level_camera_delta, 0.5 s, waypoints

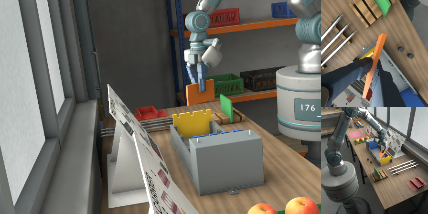R 122 309 1450, -3 100 -1, 67 1 -74, 7. Base. Camera 1343, -3 24 97, 99 11 0

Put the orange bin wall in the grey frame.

R477540389498559502493 B500500500
